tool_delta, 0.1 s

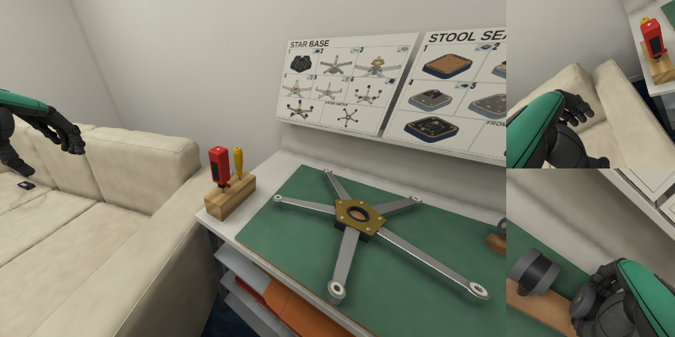R 742 357 219, -6 100 -5, 59 8 80, 43, tips 16 18 124, 21 76 125, 4 75 125, -13 76 122, -28 74 109. L -364 149 269, 1 100 -1, -20 -1 -98, 62, tips 15 -8 124, 21 -85 126, 4 -85 125, -12 -86 122, -27 -88 109. Base. Head 0 20. Camera 433, 0 54 84, 100 0 0

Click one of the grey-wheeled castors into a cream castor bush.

R500500491500500500484t504545483i499474493m501485496r501493499l500497500 L500500500500500500499t499501500i500500500m500500500r500500500l500501500 B500500500
